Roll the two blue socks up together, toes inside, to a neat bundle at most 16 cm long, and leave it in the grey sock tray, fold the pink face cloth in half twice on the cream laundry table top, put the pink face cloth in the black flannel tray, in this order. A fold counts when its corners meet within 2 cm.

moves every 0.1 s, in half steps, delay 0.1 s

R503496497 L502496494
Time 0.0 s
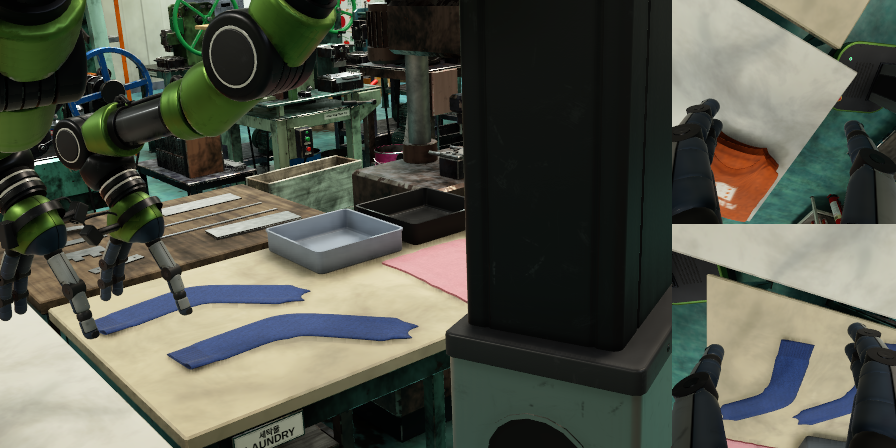C517 R427609531500600500417500556126t500425646i512574647m488574647e479522495 L406598491500600500583500444126t500575645i512426647m488426647e434512431

B501498499
B502493495
L503498497 B504485490
R504500501 B506477484
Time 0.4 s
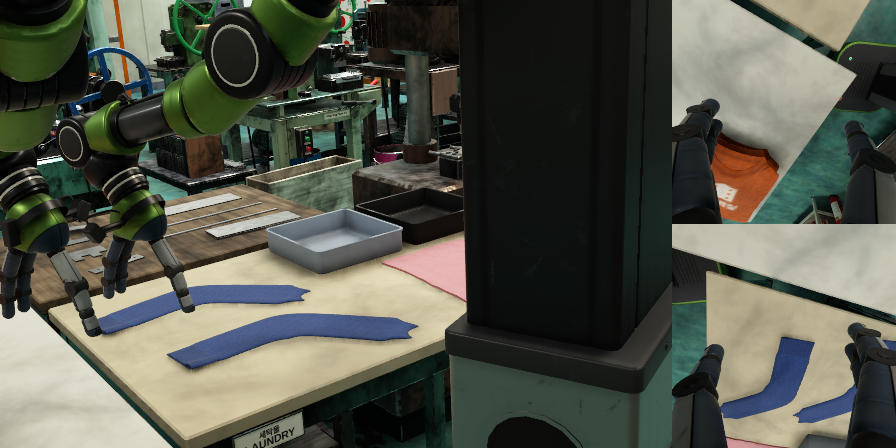C517 R428608533500600500418500557126t500425646i512574647m488574647e480522496 L407598493500600500582500443126t500575645i512426647m488426647e434512432

B508469479
B510463475
B512456471
B513451467
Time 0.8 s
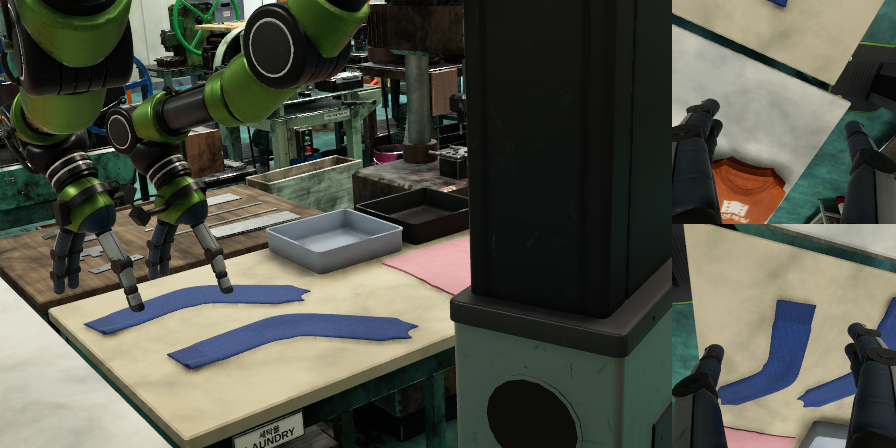C517 R442609552500600500421500562126t500425646i512574647m488574647e490522510 L419598514500600500579500438126t500575645i512426647m488426647e441512449

B513446463
B514442460
B515438458
B516436456
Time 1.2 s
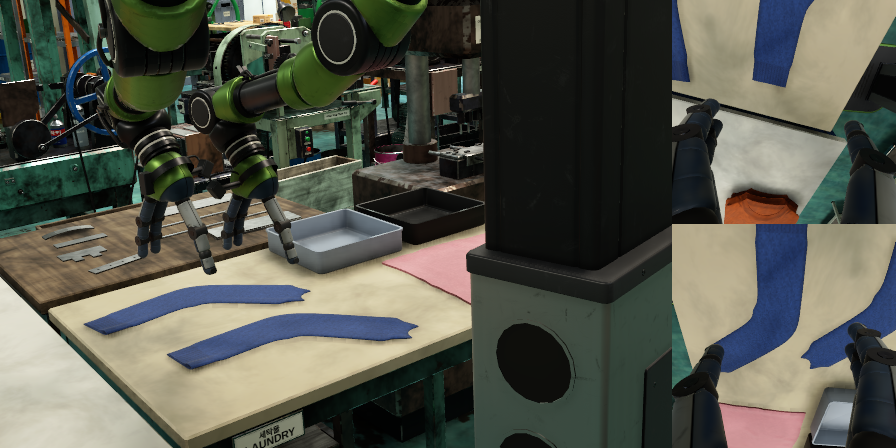C517 R467609582500600500429500570126t500425646i512574647m488574647e510522534 L440598547500600500571500430126t500575645i512426647m488426647e454512479

B516435455
B516434455
B516434455
B516435456
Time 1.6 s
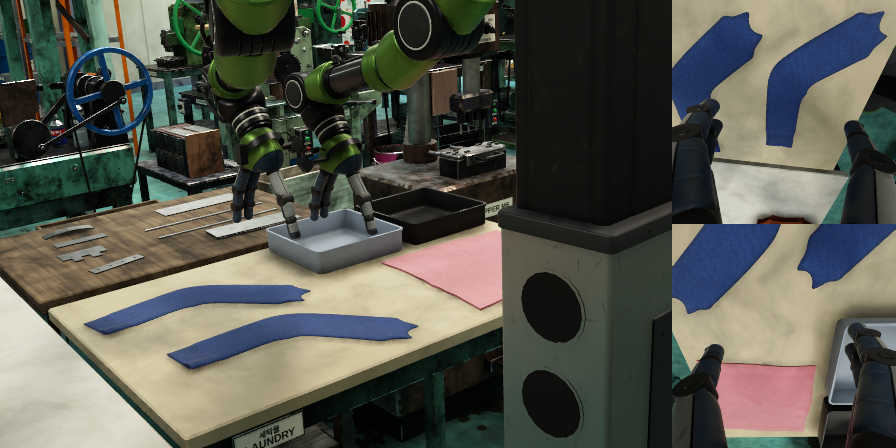C517 R503609615500600500439500579126t500425646i512574647m488574647e538522561 L471598583500600500561500421126t500575645i512426647m488426647e476512513

B516437457
B515440459
B514444462
B513449466
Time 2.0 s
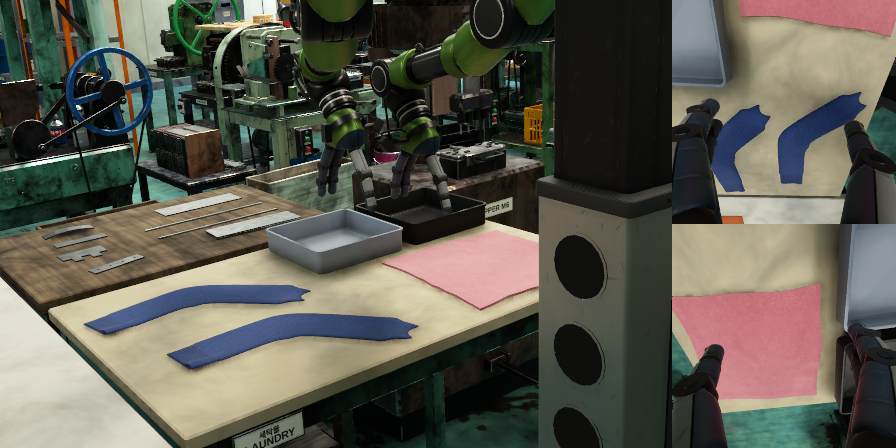C517 R540609640500600499449500586126t500425646i512574647m488574647e569523583 L505598613500600499551500414126t500575645i512426647m488426647e501512544

B512455469
B510461473
B509468477
B507475482
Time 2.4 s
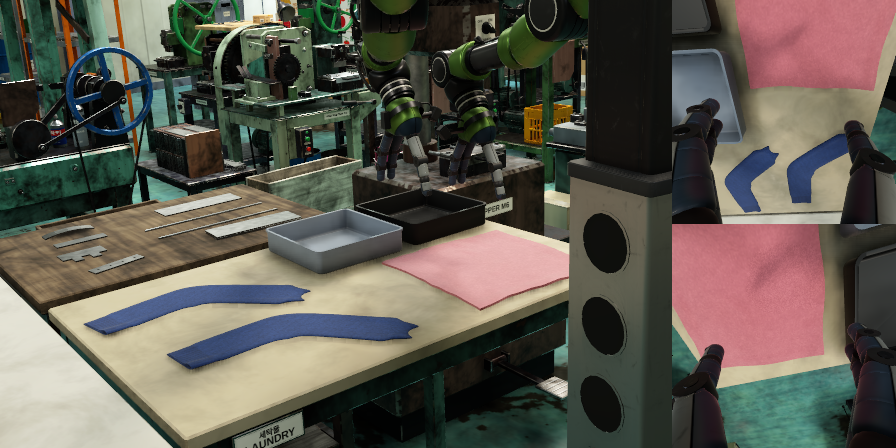C517 R567609656500600500457500590126t500425646i512574647m488574647e592523596 L530598632500600499543500410126t500575645i512426647m488426647e521512564

B505482487
B503489493
hold
hold
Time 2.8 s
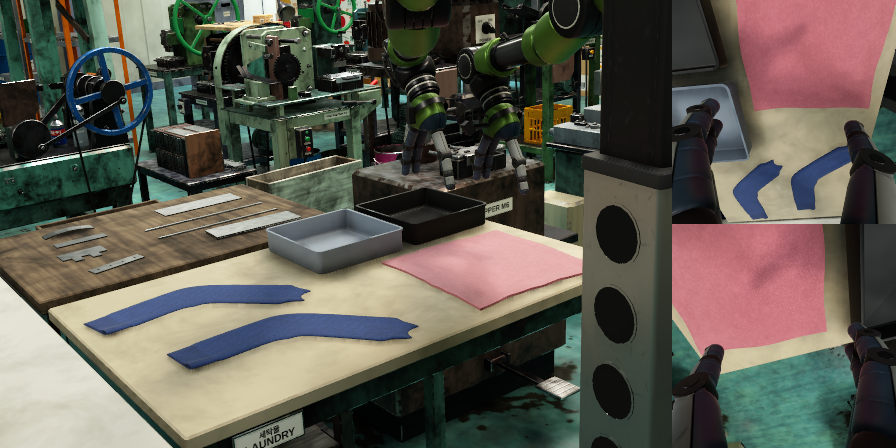C517 R578609661500600500460500592126t500425646i512574647m488574647e603522602 L540598638500600500540500408126t500575645i512426647m488426647e530512572

hold
hold
hold
hold
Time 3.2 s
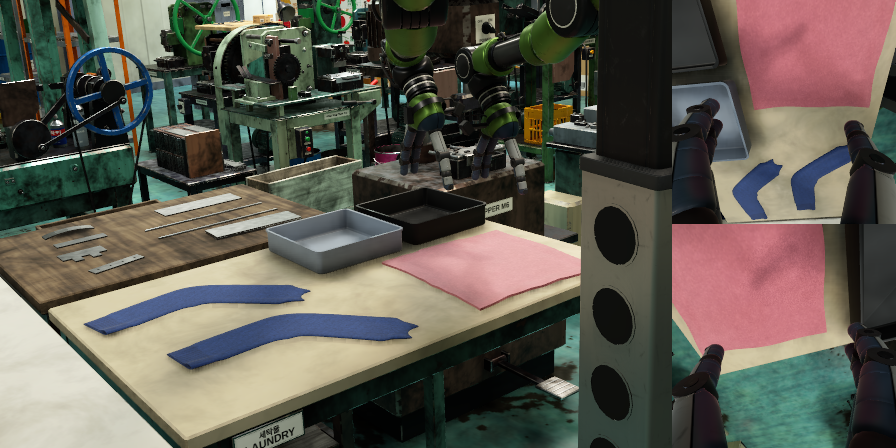C517 R577609660500600500460500591126t500425646i512574647m488574647e603522602 L539598637500600500540500408126t500575645i512426647m488426647e530512572

R487496510508506499500t500506500i500494500m500494500 L479494506508506499500t500493500i500507500m500507500
R468492520518512499500t500512500i500488500m500488500 L449492515515512497500t500488500i500512500m500512500
R442486530531522497500i500489500m500489500 L410486525525522494500t500488500i500512500m500512500
R421478537539532496500t500511499i500490499m500490499 L379480529531532494500t500489500i500511500m500511500
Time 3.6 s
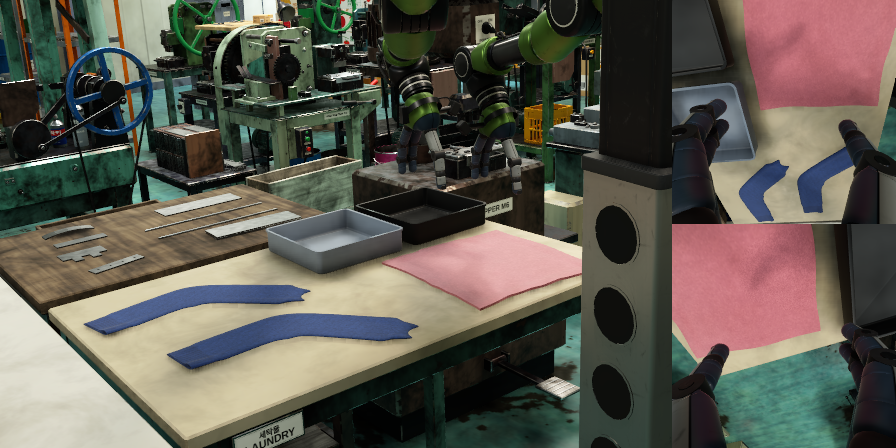C517 R575609663500600505463495593114t500433646i512565647m488565647e602522602 L535597640501600504537504407114t500567646i512435647m488435647e529514571

R399468536544546497500t500511500i500489500m500489500 L352472527534540496500t500489500i500511500m500511500
R380456531547556499500t500511500i500489500m500489500 L333466522534548499500t500489500i500511500m500511500
R368446517544566502500t500512500i500488500m500488500 L323462512530552504500t500489500i500511500m500511500
R362440499542572505500t500511500i500489500m500489500 L318460502526554506500t500489500i500511500m500511500
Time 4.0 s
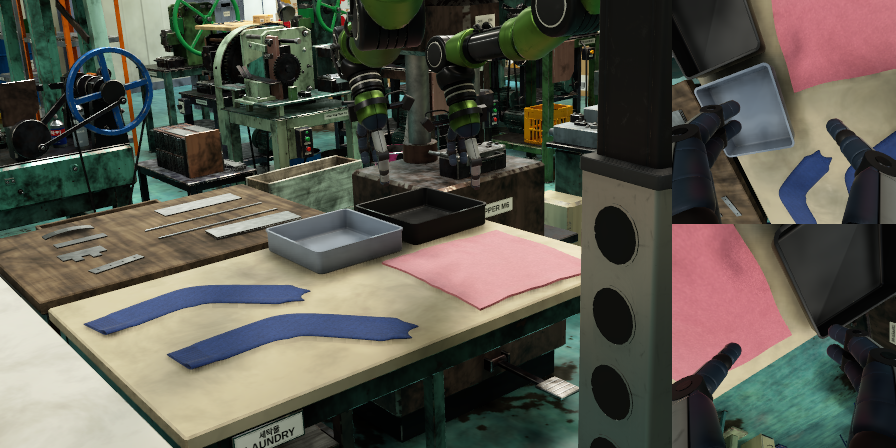C517 R559604670507596528487473595089t500446646i512552647m488552647e596521600 L512593645507597522516520403088t500553646i512448647m488448647e520519566

R361438481535574510500t500511500i500489500m500489500 L317460488522556510500t500489500i500511500m500511500
R361438465529574515500t500512500i500488500m500488500 L318460477518556512500t500489500i500511500m500511500
R365438450521572519500t500512500i500488500m500488500 L320460465514558514500t500489500i500512500m500512500
R368442437515572523500t500512500i500488500m500488500 L323462455512558517500t500488500i500512500m500512500
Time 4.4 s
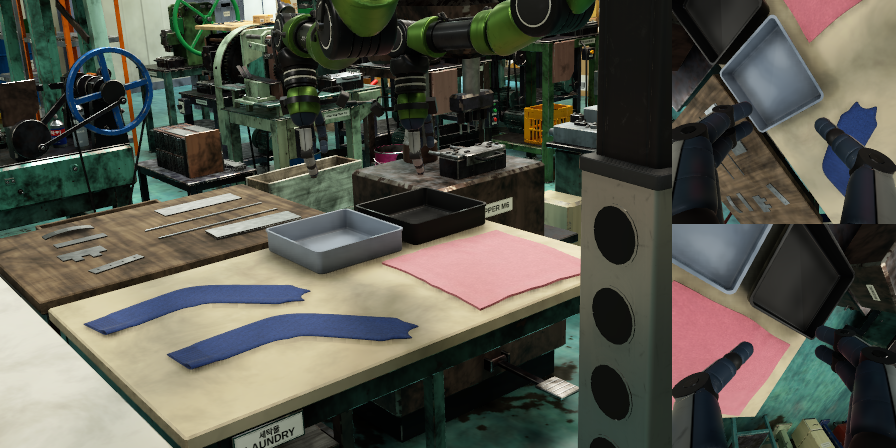C517 R536594668517590541526456586062t500460646i512539647m488539647e587520595 L482587644511594531485532407063t500540646i512461647m488461647e508520562

R374446427508568525500t500503499i500497499m500497499 L325462443508558519500t500497499i500502499m500502499
R379450418501566527500t500512497i500491498m500491498 L329464434504556521500t500488497i500509498m500509498
R384452411496562527500t500502500i500498500m500498500 L331464426498554522500t500497500i500502500m500502500
R388452407493558528500t500511498i500491499m500491499 L336466419495552522500t500488498i500509499m500509499
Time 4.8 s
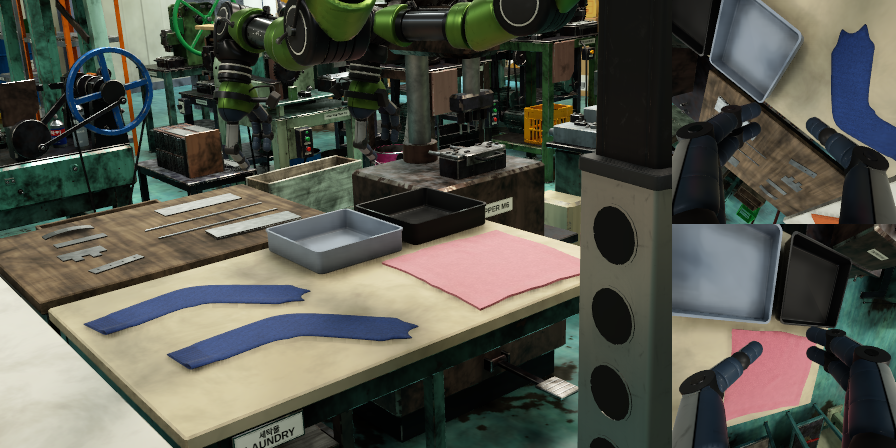C517 R516586657521590538561458567042t500471644i512530646m488530646e579519589 L454581636512594532453534418043t500530644i512470646m488470646e498521557

R391454402489554527500t500499501i500499501m500499501 L341466410491550521500t500501501i500501501m500501501
R394456399485552529500t500506499i500495499m500495499 L346466404488550521500t500494499i500505499m500505499
R398456394480550528500t500496502i500502501m500502501 L350466397485548519500t500504501i500498501m500498501
R402456392477546528500 L353466392482544519500
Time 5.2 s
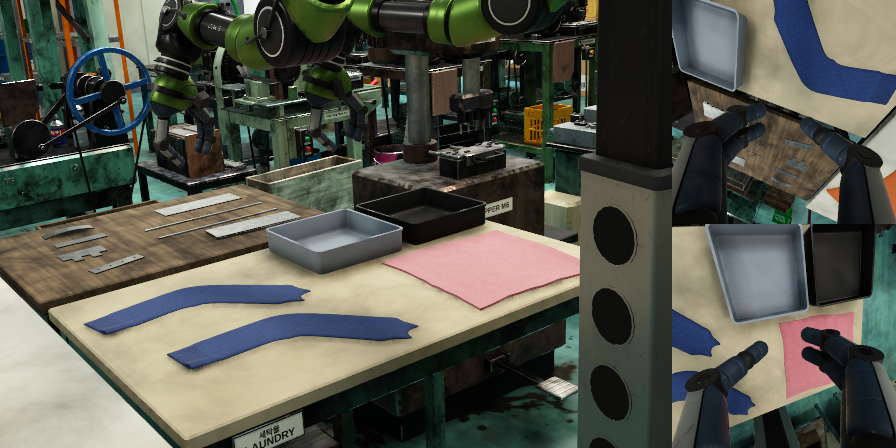C517 R497579641517595526584472546033t500475644i512525646m488525646e573518584 L427577622510597524429524434033t500525644i512474646m488474646e488520552

R408456395477542525500 L359464389479542519500
R415456398476538524500t500498500 L368464386478540518500i500499500m500499500
R426460410478532521500 L382466392477536515500
R439464420479526519500 L398468400479530514500
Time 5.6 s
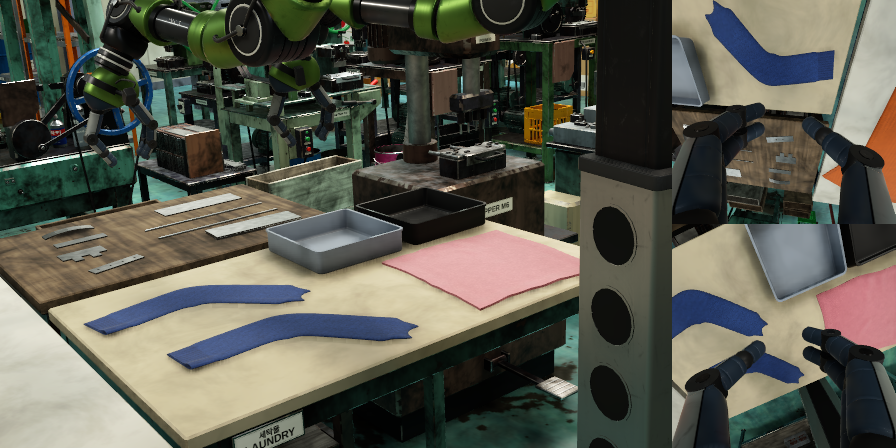C517 R482572624508599511596489527039t500471646i512527647m488527647e569517579 L404571604505599511413510451039t500528645i512472647m488472647e480519546

R453472437483520515500 L422474419481522511500
R466478452486516512500 L445478438485516509500
R481486469 L469486462491510505500
hold
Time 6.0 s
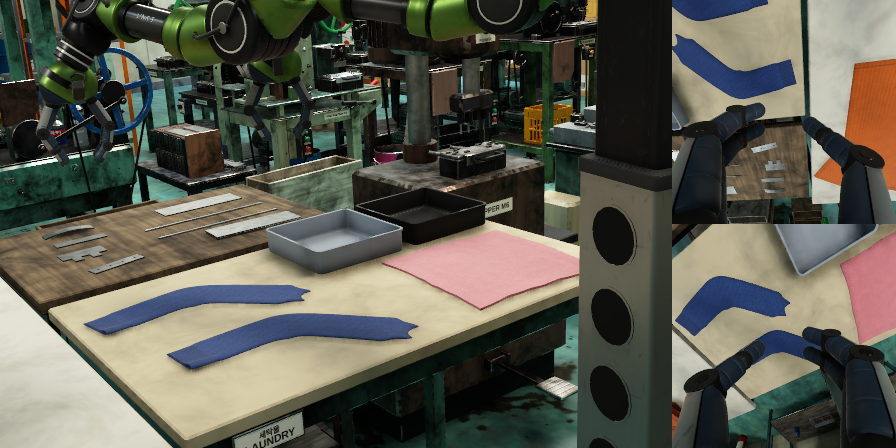C517 R473568614501600501599499516039t500471646i512527647m488527647e567517575 L391568591501600501408501462039t500529645i512472647m488472647e474517542

hold
L503496497
hold
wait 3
R507496498 L505496497
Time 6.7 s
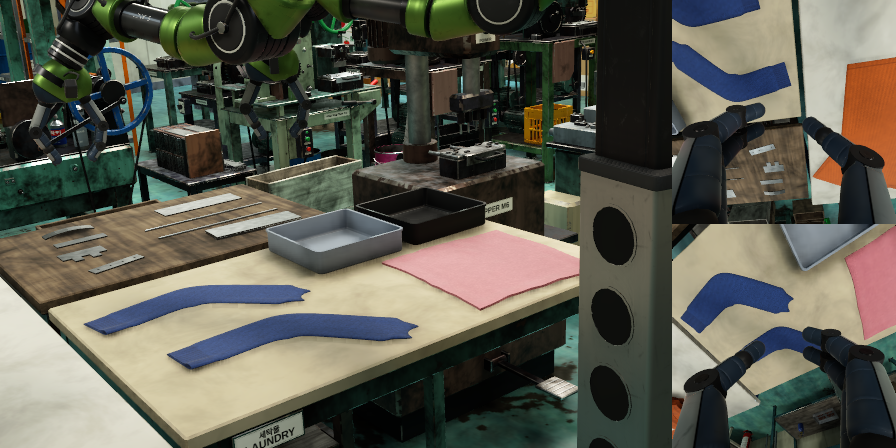C517 R472567613500600500599500515039t500471646i512527647m488527647e566517575 L389567590500600500407500463039t500529645i512472647m488472647e473517542

L508494496
R507496498
hold
hold
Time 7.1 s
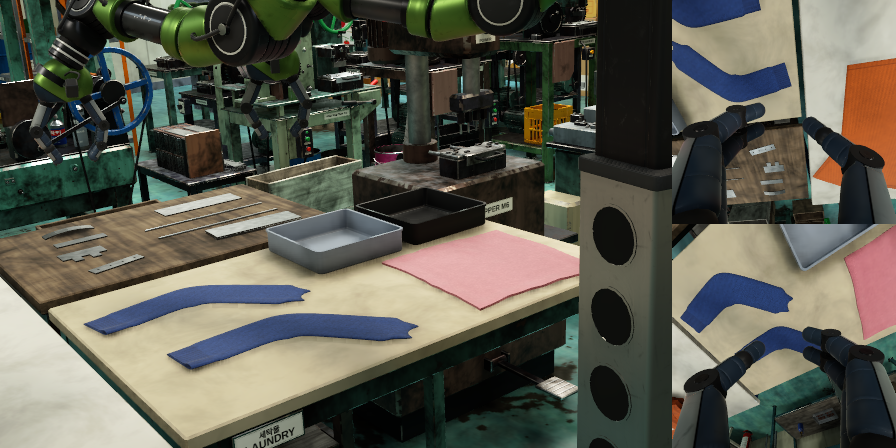C517 R473567613500600500599500515039t500471646i512527647m488527647e567517575 L390567590500600500407500463039t500529645i512472647m488472647e474517541

hold
R504500498 L501500498
R504506498e496502502 L501506498e495502503
R504516498e496514502 L504516498e496512502
R504528498e496526502 L504528498e496526502
R504542498e496538502 L504540498e497538503
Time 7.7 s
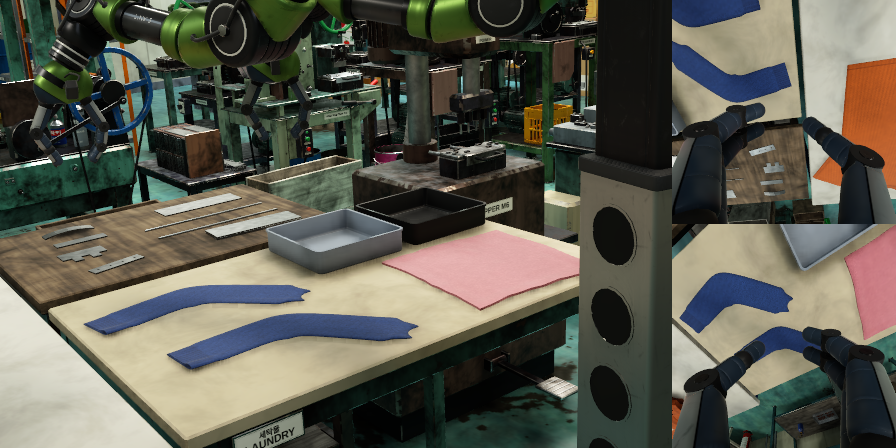C517 R473568613500600500599500515039t500471646i512527647m488527647e567518575 L390568590500600500407500463039t500529645i512472647m488472647e474518542

R503554500e496546502 L503552500e496546502
R503566500e497552503 L503564500e496552502
R503564500e496554502 L503564500e496554502
R504564498e497554503 L504564498e497554503
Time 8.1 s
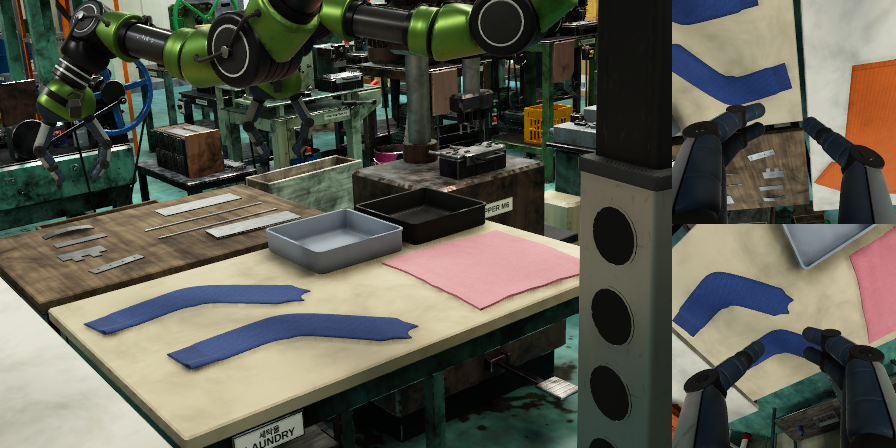C517 R473577613500600500599500515039t500471646i512527647m488527647e567526575 L390576590500600500407500463039t500529645i512472647m488472647e474526542

R504556498e496552502 L504554498e496552502
R504554498e496552502 L504554498e496552502
R504554498e496552502 L504552498e496552502
R504554498e496552502 L504556498e496552502
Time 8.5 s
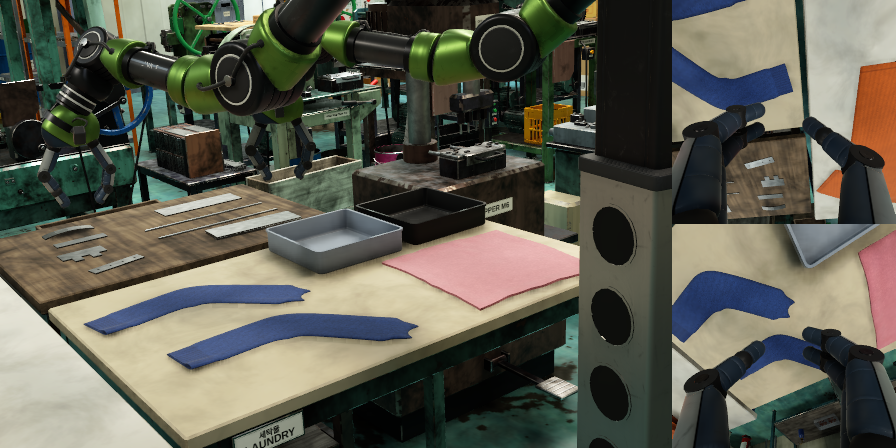C517 R473587613500600500599500515039t500471646i512527647m488527647e567535575 L390586590500600500407500463039t500529645i512472647m488472647e474535541

R503554497e496550502 L504552498e496552502
R501554498e496550502 L504554498e496550502
R503552500e496550502 L504550498e496550502
R503552500e497550503 L503552497e496550502
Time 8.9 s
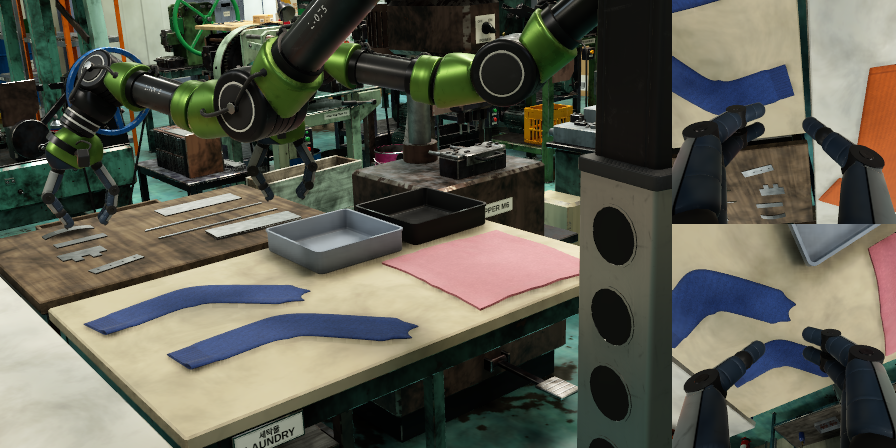C517 R473596613500600500599500515039t500471646i512527647m488527647e567544575 L390595590500600500407500463039t500529645i512472647m488472647e474544541

R504554498e497552503 L501552498e496550502
R504554498e497552503 L501554498e496550502
R504554498e497552503 L503552500e496550502
R503554500e497550503 L504554498e497552503
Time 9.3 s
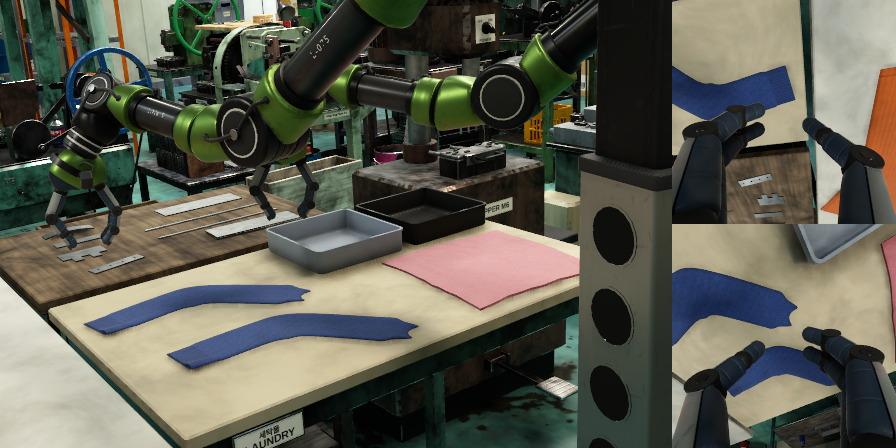C517 R473605613500600500599500515039t500471646i512527647m488527647e567553575 L390604590500600500407500463039t500529645i512472647m488472647e474553541

R503554500e496550502 L504552498e497552503
R503554500e496552502 L504554498e497552503
R504554498e496552502 L503554500e496552502
R504552498e496552502 L503552500e496552502
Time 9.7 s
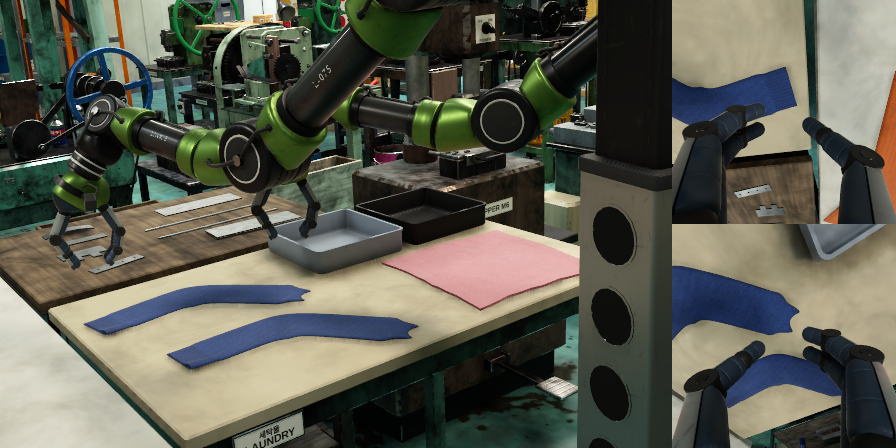C517 R473614613500600500599500515039t500471646i512527647m488527647e567562575 L390613590500600500407500463039t500529645i512472647m488472647e474562541

R503544497e496552502 L503544500e496550502
R501534498e496542502 L504532498e496542502
Re496526502 L504518498e496526502
R503508500
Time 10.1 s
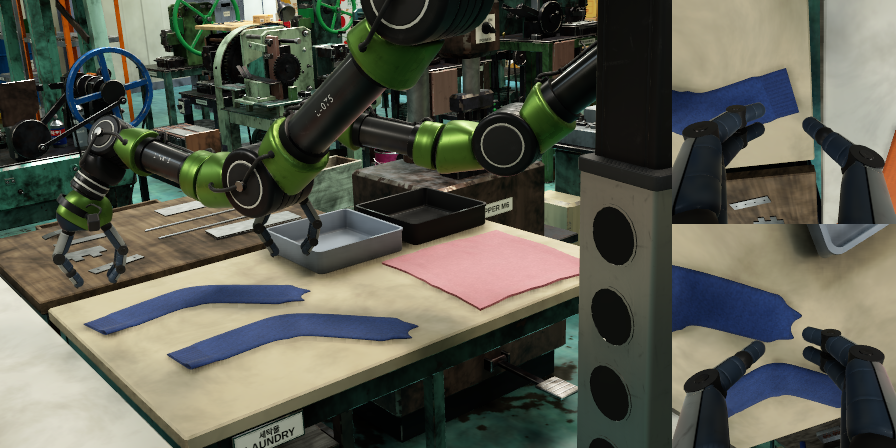C517 R473622613500600500599500515039t500471646i512527647m488527647e567571575 L390621590500600500407500463039t500529645i512472647m488472647e474571542

hold
hold
R504502498 L501500498
R503510500 L500510500
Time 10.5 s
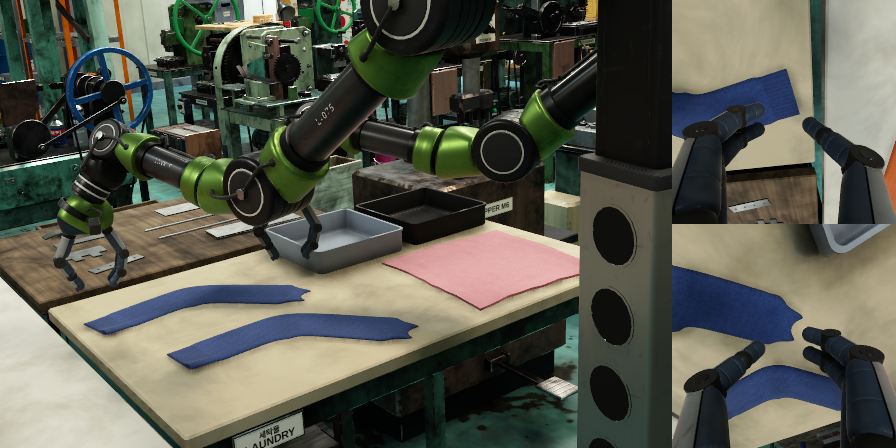C517 R473623613500600500599500515039t500471646i512527647m488527647e567573575 L390622590500600500407500463039t500529645i512472647m488472647e474573542

R502522501 L499522502
R502538504 L499538504500502500500
R502550504 L499552504
R501562506 L499562507
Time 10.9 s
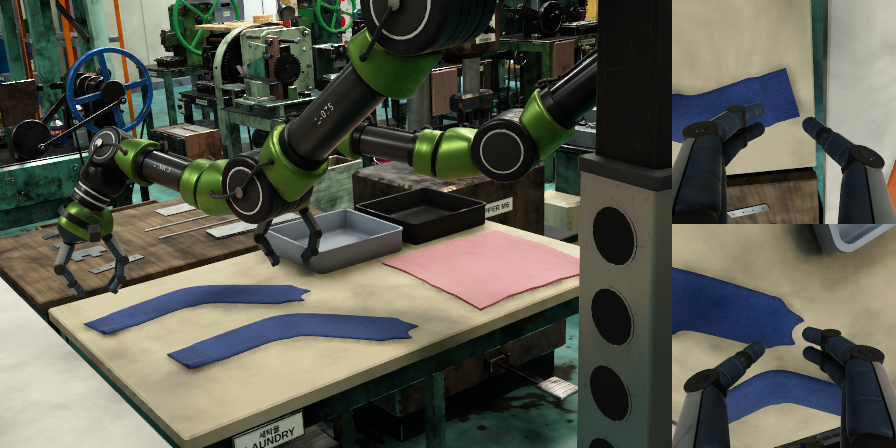C517 R473627613500600500599500515039t500471646i512527647m488527647e567572575 L389627590500600500407500463039t500529645i512472647m488472647e473573542

R501568506 L498568509502502501500
R502564504 L498564506
R503556503 L499556504502502501500
R503544500 L503542500
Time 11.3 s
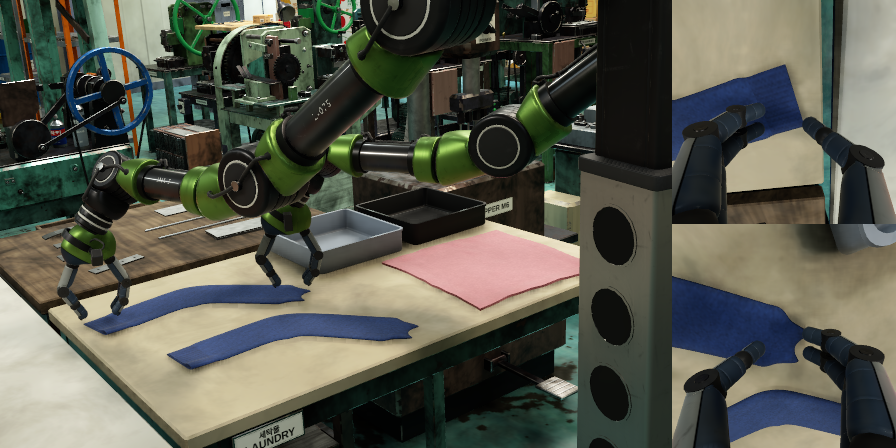C517 R472637614501600500599499515039t500471646i512527647m488527647e566571576 L389638592500600500407500464039t500529645i512472647m488472647e472571543

R504532498 L504530498
L504516498
R506516499500498500500
Rt500499501i500501500m500501500 Li500499501m500499501
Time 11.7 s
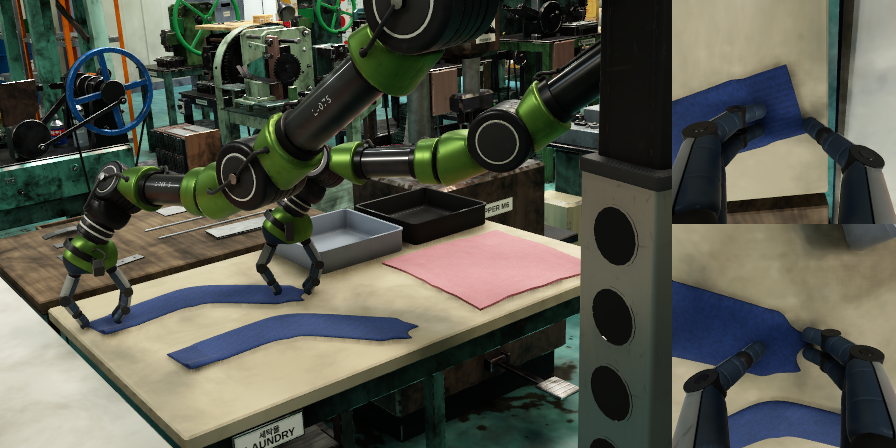C517 R472641614499600500599501515038t500472645i512527647m488527646e565569577 L389641592500600501406500465038t500529645i512473646m488473646e471568544

hold
Rt500498501
Ri500501500m500501500 Li500498502m500498502
R504514498t500504500i500496500m500496500 L504512498t500496500i500503501m500503501
R501508498 L507508498m500504501
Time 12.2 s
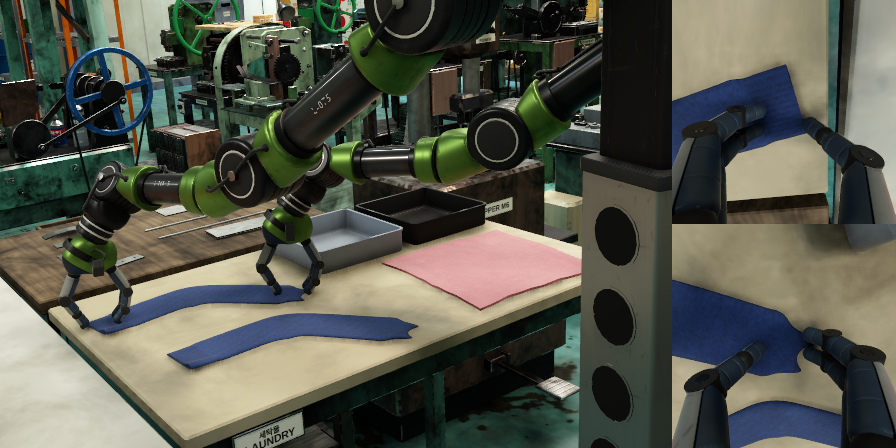C517 R472641614499600500599501516038t500472645i512528646m488528646e564569577 L389641592500600501406501465039t500528645i512473646m488473646e470568544

R498506496 L510506500t500496500i500504500
R497506495t500504500i500496500m500496500 L511506499t500496500i500504500m500504500
R497506495t500503501i500496501m500496501 L513506500t500496500i500504500m500504500
R497506495t500503501i500496501m500496501 L513506500t500496501i500503501m500504501
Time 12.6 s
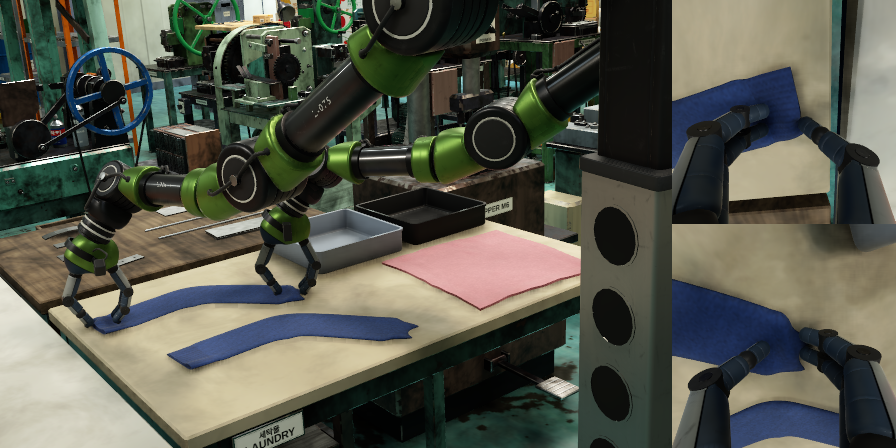C517 R471641614499600500599501516029t500477645i512524646m488523646e564568577 L389641592500600501406501465029t500523645i512477646m488477646e471569544

R495506496500502500500t500503501i500496500m500496500 L513506500t500496500i500503501m500503501
R495506496502502501500t500504501i500494500m500494500 L513506500t500495500i500503501m500503501
R495508496t500504501i500494500m500494500 L513506500t500494500i500503501m500504501
R495506496503502503500t500504501i500495500m500495500 L513506500t500495500i500503501m500503501
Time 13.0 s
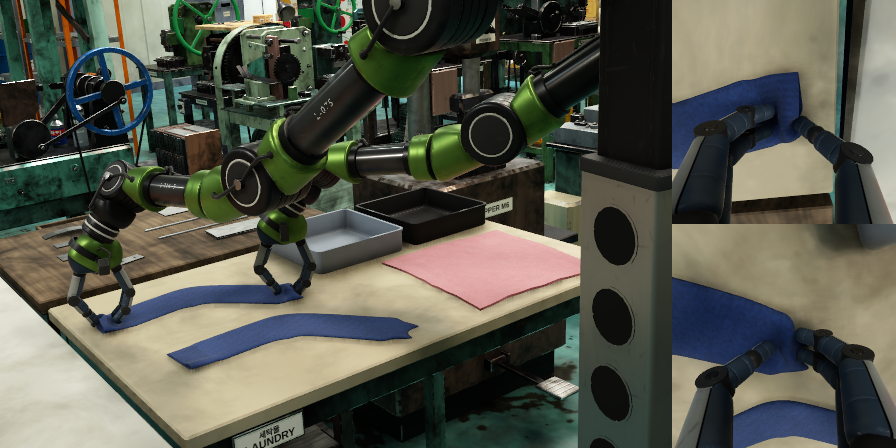C517 R469641614498600500599501515019t500483645i512519647m488519647e562566577 L391641593500600501406500465019t500518645i512482646m488482646e473570544

R498506496t500504501i500494500m500495500 L513506500t500495500i500503501m500503501
R498508496503502503500t500504501i500494500m500495500 L513506500t500495500i500503501m500504501
R498508496502502501500t500504500i500494500m500495500 L513506500t500495500i500503501m500504501
R498508496502502501500t500505500i500494500m500495500 L513506500t500495500i500503501m500504501
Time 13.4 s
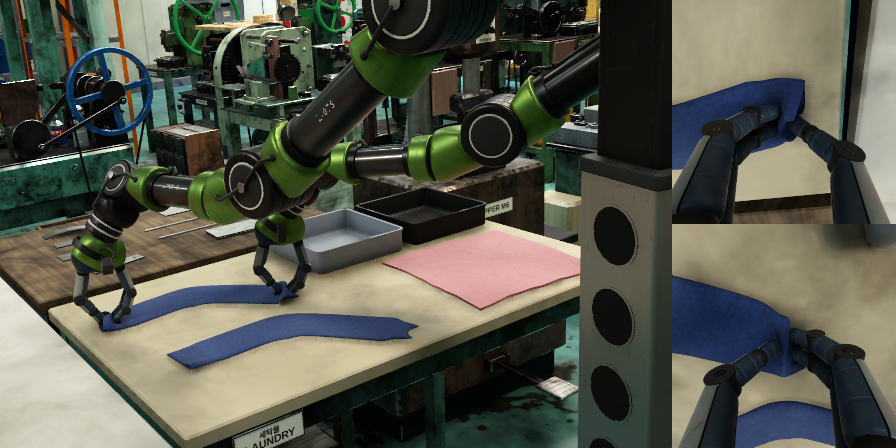C517 R468641614497600502599503515007t500489645i512512647m488513647e562567576 L392641593500600501406500465007t500512646i512488646m488488646e474572544

R503498493498500499500t500504500i500494500m500495500 L514498496t500495500i500503501m500504501
R513484487497498495500t500504500i500494499m500495500 L519484489t500494500i500503501m500504501
R523468478495498493500t500505500i500493499m500495500 L525466482500502500500t500494499i500504500m500504500
R532450470i500493499m500494500 L531450474500502500500t500494500i500505500m500505500
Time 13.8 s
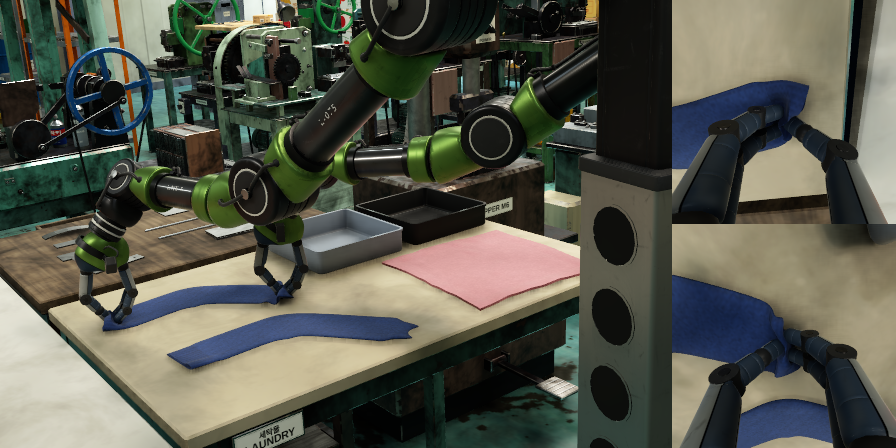C517 R468640613498600501599502515000t500491646i512508647m488509647e562567576 L394640593500600500406500465000t500507646i512491647m488492647e475574543

R532450470498500496500t500501499i500493499m500493499 L531448474t500495499i500506499m500506499
R525464479m500492499 Lt500498499i500506499m500507499
Rt500509496i500493497m500493497 Li500508499
Rt500520491i500487493m500487493 Lt500491496i500506497m500507497
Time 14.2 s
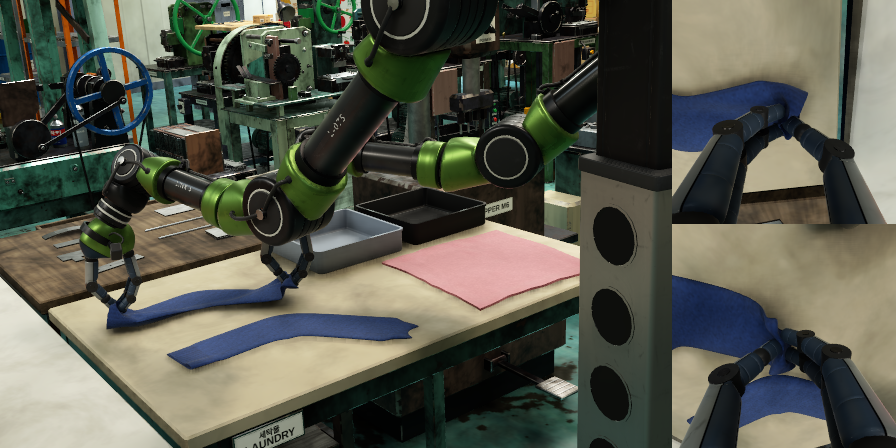C517 R472633609500600500599500515000t500489647i512505648m488506648e567574573 L398633589500600501406500466000t500507647i512493648m488494648e480580539

Rt500528485i500481489m500481489 Lt500481491i500512494m500513493
Rt500529483i500479488m500479488 Lt500472484i500518489m500519489
Lt500471483i500521489m500521488
Lt500472483i500521489
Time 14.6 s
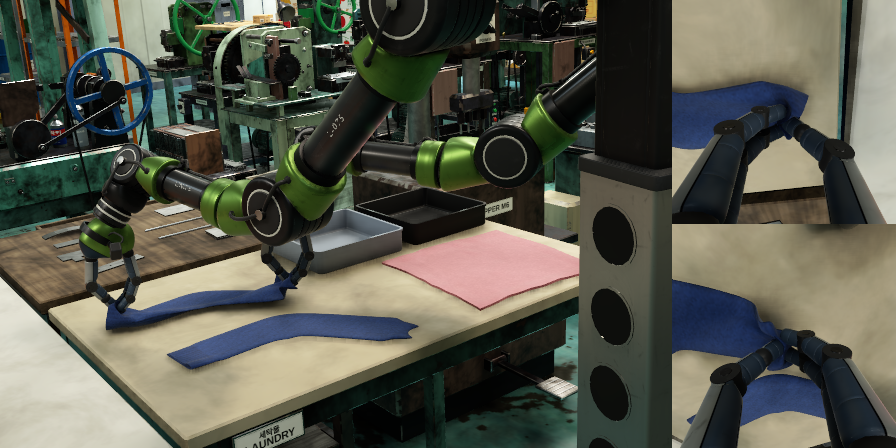C517 R472633609500600500599500515000t500492646i512505647m488506647e567574573 L398633590500600500406500466000t500506646i512494647m488495647e480580539

L504496498
hold
hold
R517478483 L516480487500502500500
R534458468502502501500 L531460474
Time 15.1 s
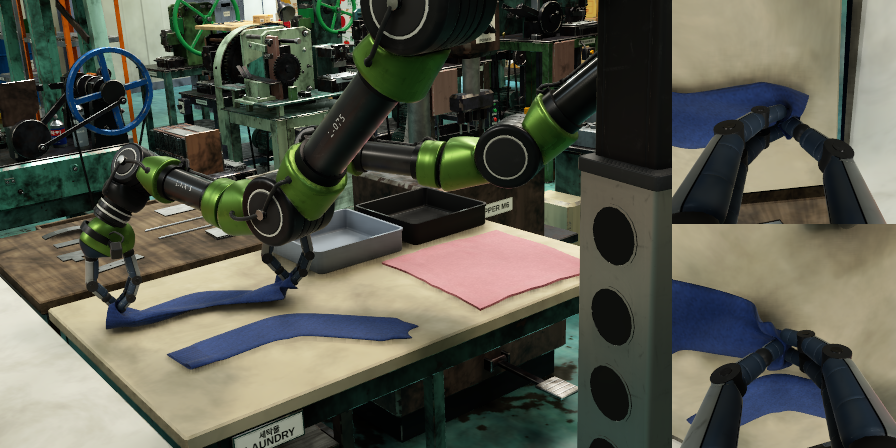C517 R472633609500600500599500515000t500492646i512505647m488506647e567574573 L398633589500600500406500466000t500505646i512494647m488495647e480580539

R557440446502504501500 L552440455500504500500
R576432428500506500500 L569430440500506500500
R592440412500506500500 L585438427500506500500
R600454401498506499500 L597454419498508499500
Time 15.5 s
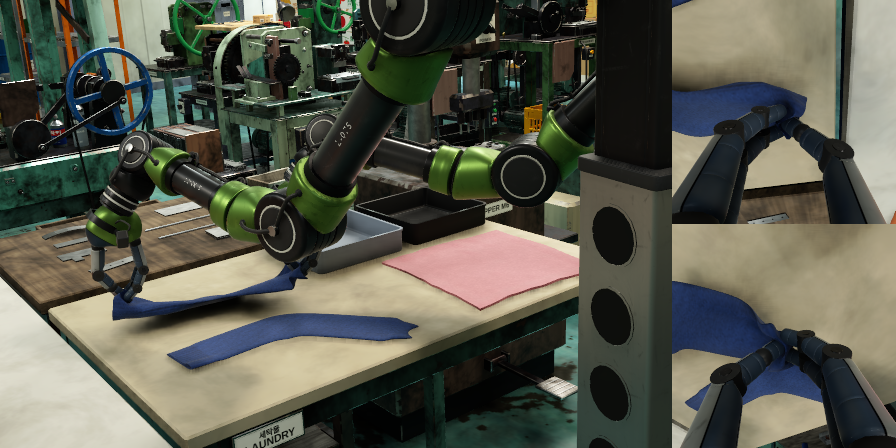C517 R479625602499600500599501513000t500492646i512505647m488506647e574583567 L404626584500600501405500467000t500505646i512494647m488495647e486586534

R607482396498506499500t500527484 L604484412498508499500
R607508396498508499500 L606510410498508499500
R604540399500508497500 L600542414498506499500
R598562407 L592562420498506499500
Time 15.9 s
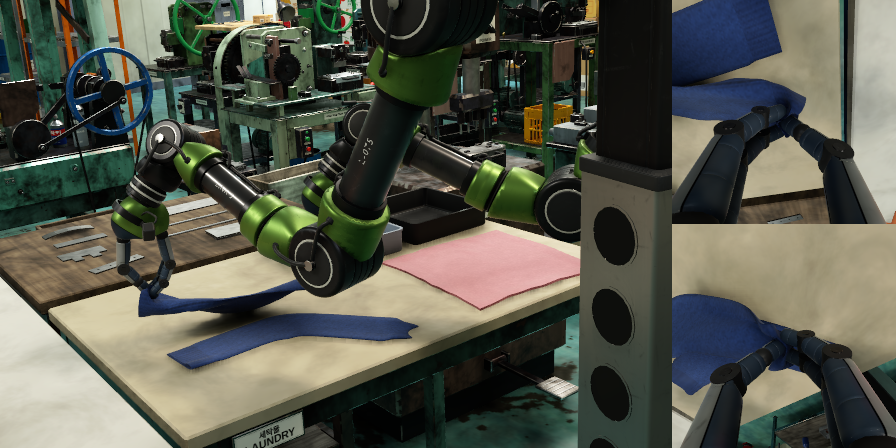C517 R495621586499600500600501510000t500492646i512505647m488506647e589594558 L419621571499600501404500471000t500505646i512494647m488495647e498596523

R584574418498506499500 L577574433498506499500
R570576433 L561574447
R550566451500504500500 L546564462
R538554466 L533550472501502498500
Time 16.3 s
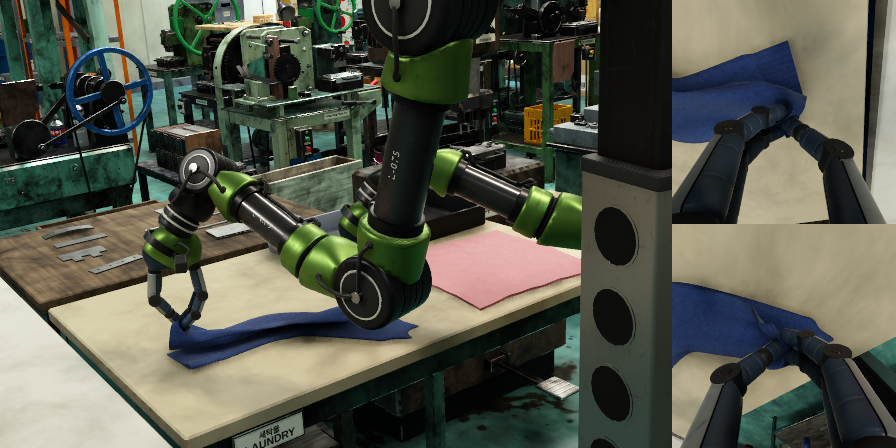C517 R509631572499600500600501506000t500493646i512505647m488505647e605602549 L432632559500600500403500475000t500505646i512494647m488495647e512603511

R524534480 L520530485
R513518490498500499500
L505504497
hold
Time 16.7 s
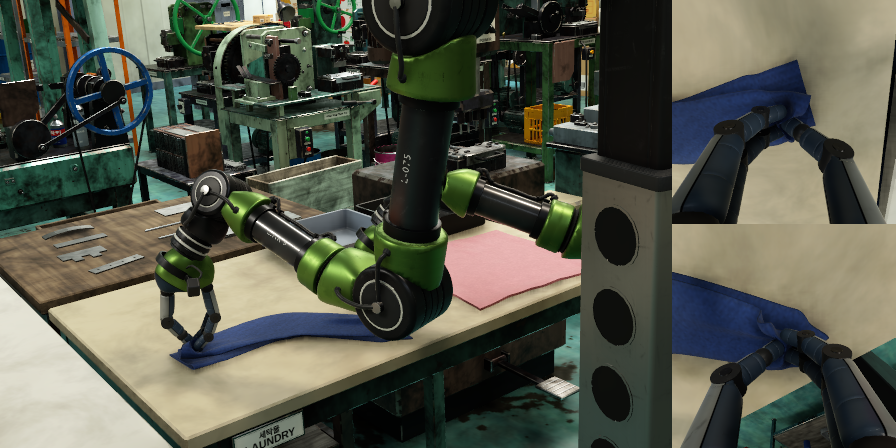C517 R513638568500600500600500505000t500493646i512505647m488505647e612603546 L436638556500600501403500475000t500505646i512494647m488495647e517604506

R501498498
hold
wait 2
R501498498 L500498500
hold
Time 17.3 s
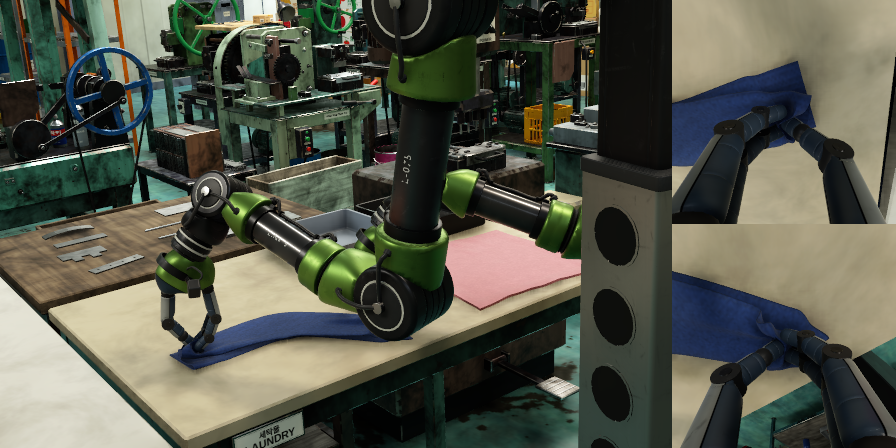C517 R513638568500600500600500505000t500493646i512505647m488505647e611603546 L436638556500600501403501475000t500505646i512494647m488495647e517604506

hold
hold
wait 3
R506498499t500525485i500480489m500481489 L498498499t500475485i500519490m500519490
R508496499t500512492i500493494m500493494 L495496496t500492493i500504496m500504496
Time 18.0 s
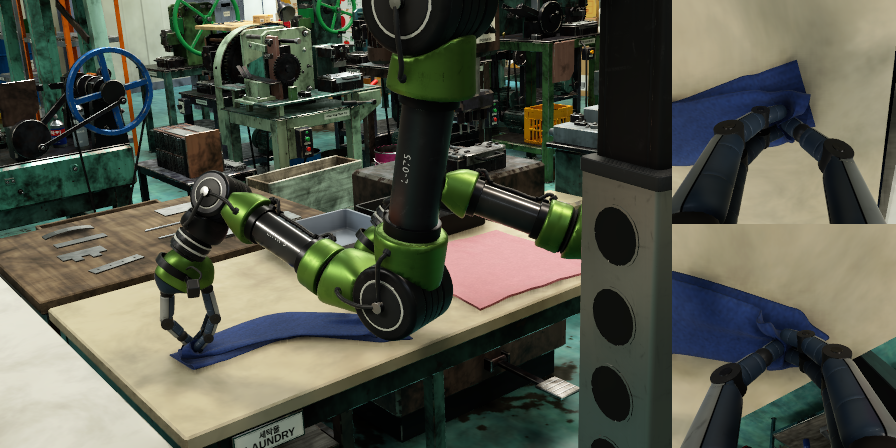C517 R513638568500600500600500505000t500493646i512505647m488505647e611603546 L436638556500600501403501475000t500505646i512494647m488495647e517604506

R513496500t500491499i500512499m500512499 L491494495t500518499i500487499m500484499
R516490500t500479500i500518499m500519500 L491490495t500531500i500472500m500469500
R518462499t500476501i500523500m500523501 L488466496t500533501i500471501m500467501
R526430503502502501500t500483501i500517501m500516501 L493440497t500523500i500476500m500476500
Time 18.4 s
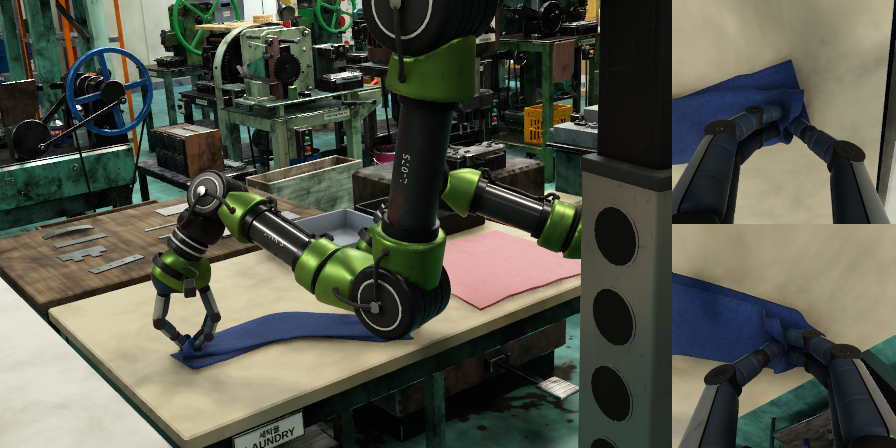C517 R514638568500600500600500505010t500486645i512512646m488513646e612603546 L435638555500600500403501475017t500518645i512484646m488484646e516604507

R552410521502510501500t500494500i500509500m500507500 L514416498500504503500m500489499
R589412543502520501500i500503500 L546410504500508503500t500503500
R625436568499532502500 L592432510499514504500i500498500m500499500
R648464584499540502500 L628458516497518503500
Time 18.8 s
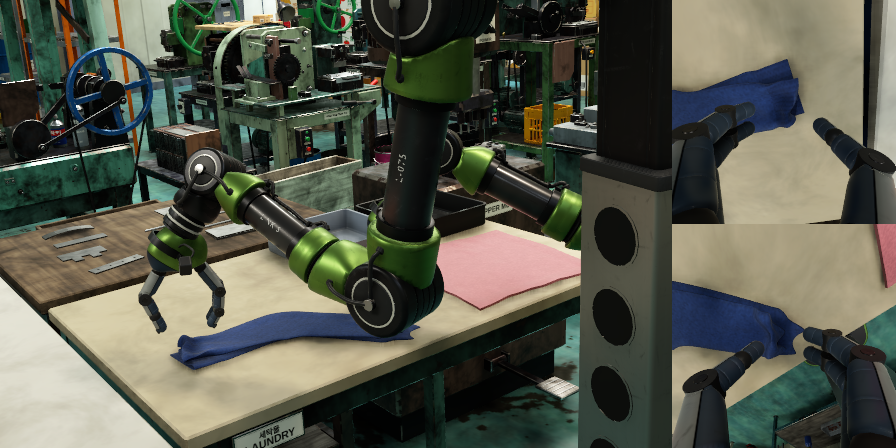C517 R521626571499600500600501501041t500470645i512528646m488528647e615604546 L435627555500600501403500477062t500540645i512461646m488461646e515604508

R662486592499544502500 L654484519497522503500
R667498596502546501500 L661496520499524502500
R668502597502548501500 L663504521500524503500
R665502597503548500500 L663506521500522503500
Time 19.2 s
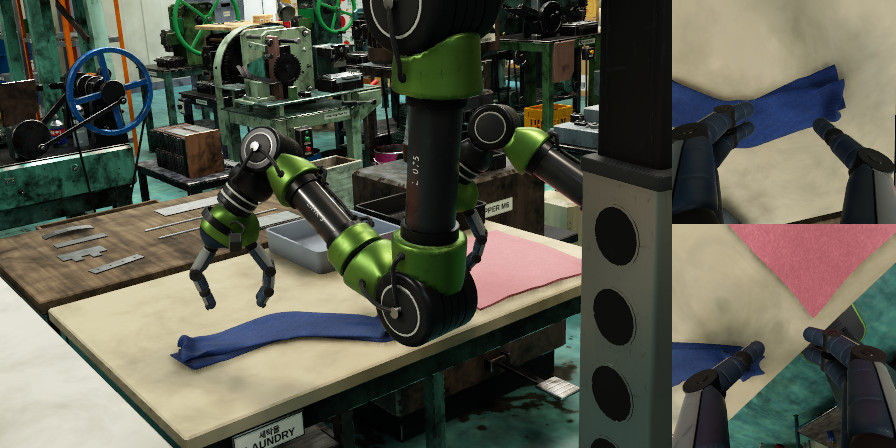C517 R545622585497600499598502478041t500470645i512528646m488528647e630605541 L457622558497600500401497488062t500540646i512461646m488461647e526605501

R665502597503548500500 L663506521500522503500
R665502597503548500500 L663506521500522503500
R665502597503548500500 L660506518500522500500
R664502596503548500500 L654506519500522500500
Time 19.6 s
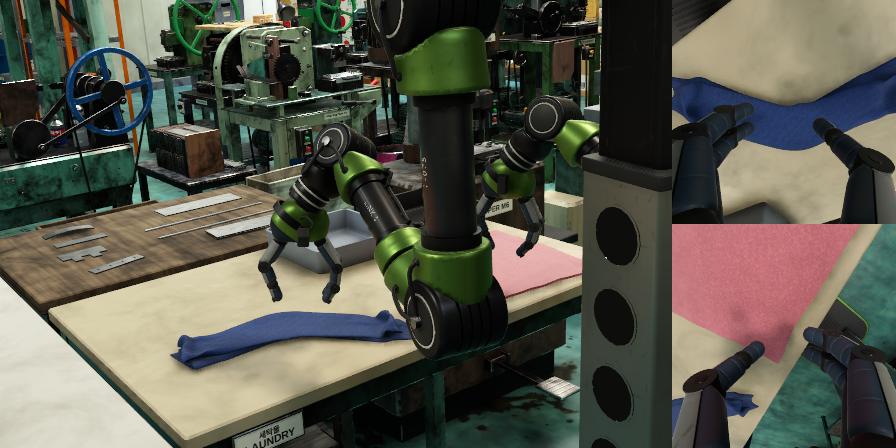C517 R571622601496600501589504454041t500470645i512528646m488528647e638604532 L483623562494600500400494500062t500540646i512461646m488461647e532605489

R652502589503544500500 L638506516500520500500
R634502580503538500500 L621506515502518501500
R606502563503530500500 L595504513500514500500
R580502547501524498500 L572504509500510500500
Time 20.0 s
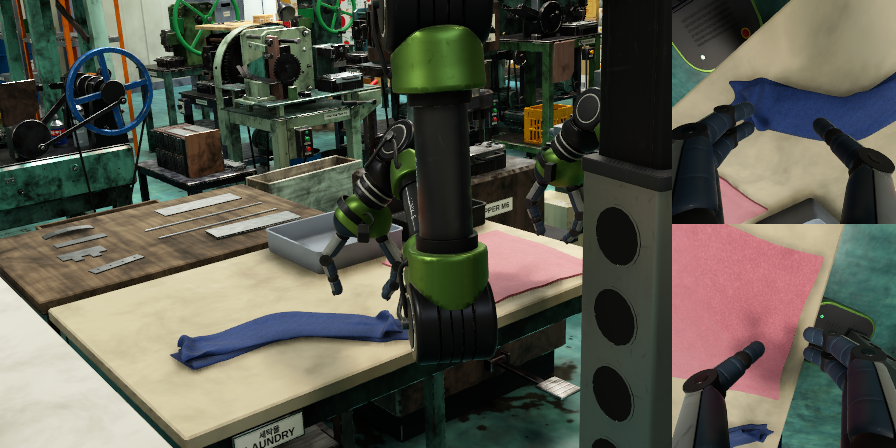C517 R596622615495600502575505434041t500470645i512528646m488528647e634604528 L506624565493600501401493512062t500540646i512461646m488461647e529604483

R551502529 L545502505
hold
hold
hold
